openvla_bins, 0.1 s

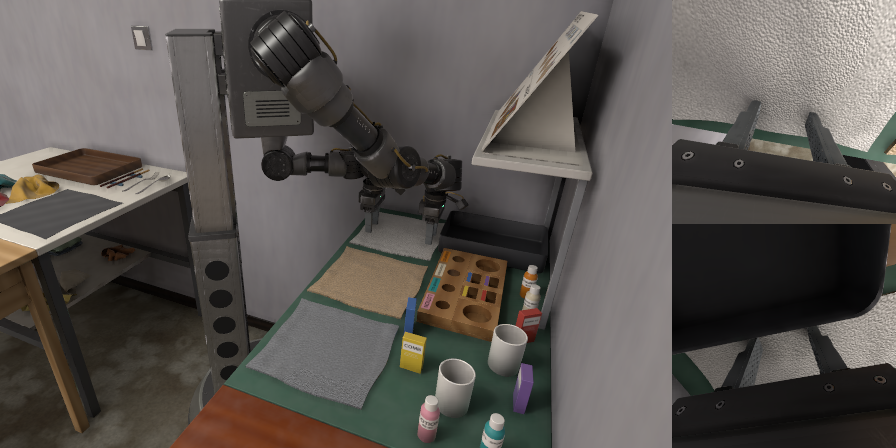R 298 38 1372, -1 89 46, -39 42 -82, 55. L 118 2 1437, -1 89 45, -40 41 -82, 55. Base. Camera 668, 1 -89 -45

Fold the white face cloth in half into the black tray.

128 128 128 128 128 128 128 128 128 128 128 128 128 127 128 128 128
